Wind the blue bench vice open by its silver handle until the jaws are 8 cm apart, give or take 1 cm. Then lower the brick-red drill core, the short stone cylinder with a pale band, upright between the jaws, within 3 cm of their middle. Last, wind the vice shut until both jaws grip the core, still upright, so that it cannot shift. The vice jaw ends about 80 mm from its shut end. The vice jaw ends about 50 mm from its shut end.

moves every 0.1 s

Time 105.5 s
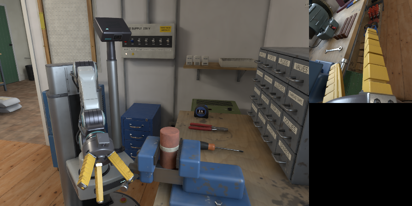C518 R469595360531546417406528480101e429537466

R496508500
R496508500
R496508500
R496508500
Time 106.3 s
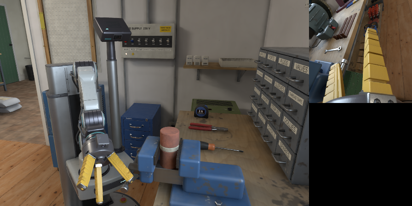C518 R469595360531546417406528480101e429537466

hold
R497508500
hold
R497509500
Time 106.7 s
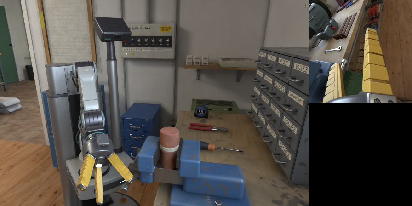C518 R469595360531546417406528480101e429537466

hold
hold
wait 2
R497509500
hold
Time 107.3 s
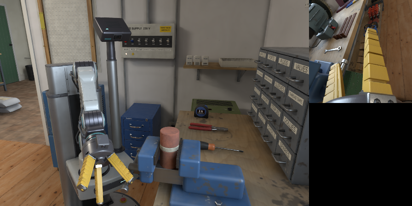C518 R469596360531546417406529480101e429537466

hold
hold
R497509500
hold
hold
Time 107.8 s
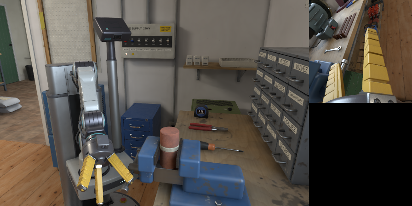C518 R469596360531546417406529480101e429537466

R497509500
hold
R497510500
hold
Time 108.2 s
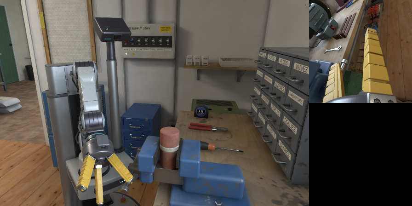C518 R469596360531545417406529480101e429537466

hold
hold
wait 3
R493502499
R490492499501501504500
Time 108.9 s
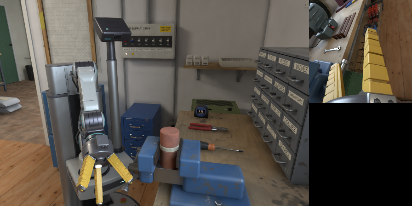C518 R468596360531547417406528481101e429537466

R485476499502502503500
R484460499503503503500
R484456500504503503500
R485458501505503502500
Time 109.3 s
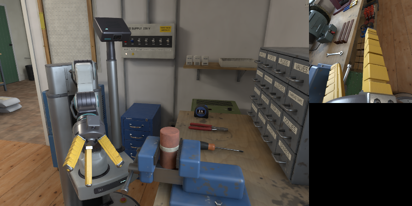C518 R463582360526551418405526485100e427537472

R486460501505503502500
R487461501505503502500
R489470501504502501500
R492480500503502501500
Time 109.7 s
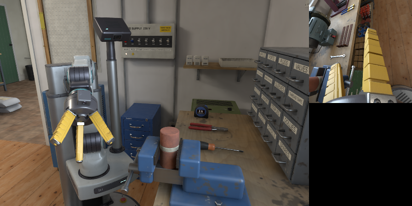C518 R457565362522558421403524491100e426536473

R496490499
hold
hold
hold
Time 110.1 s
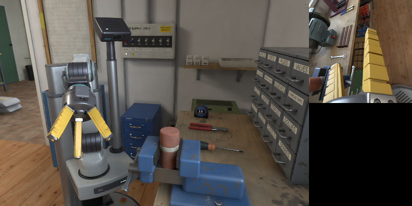C518 R457564361521559422403524492100e426537472

hold
hold
hold
hold
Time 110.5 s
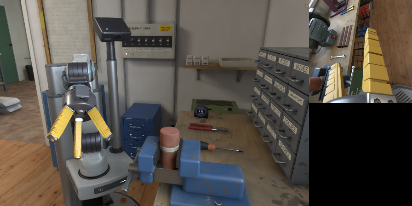C518 R457564361521558422403524492100e426537472

hold
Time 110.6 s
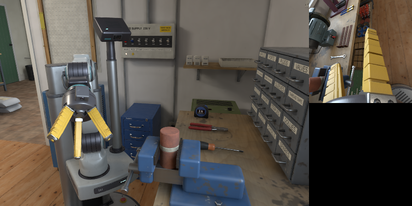C518 R457564361521558422403524492100e426537472

hold
hold
hold
hold
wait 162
done
